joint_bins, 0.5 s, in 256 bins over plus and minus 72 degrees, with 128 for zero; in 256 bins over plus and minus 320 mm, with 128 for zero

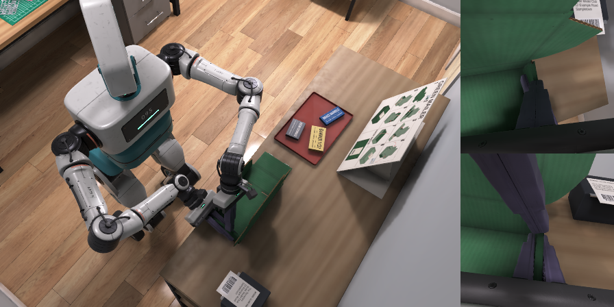R joints 94 26 -118 117 -162 78 -67, 571 -81 25, 87 3 -49, 3 -100 -1, 10. L joints 92 11 -84 79 -96 71 -109, 558 -76 86, 27 -35 -90, -1 -93 36, 0. Torso joints 296. Base. Camera 795 -418 1348, -28 39 -88, 79 62 2

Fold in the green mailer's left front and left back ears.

128 128 128 128 128 128 128 0 136 137 131 138 136 143 163 153 128 128 128 128
